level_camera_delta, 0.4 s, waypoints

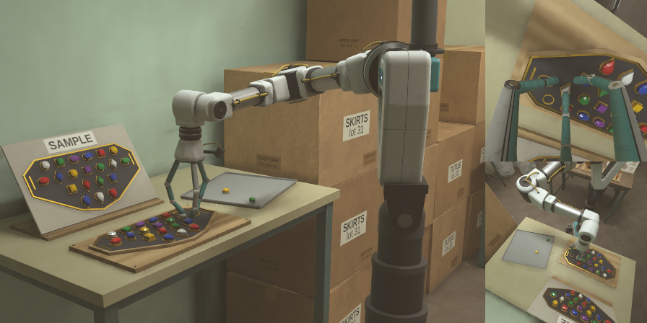R -144 531 1638, -3 100 0, -63 -2 -78, 31, tips 0 -23 199, 20 11 199, -17 9 197. Base. Camera 569, 0 23 97, 100 0 0

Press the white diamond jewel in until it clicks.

R508486515500500497506t500500500i500500500m493506506 B500500500
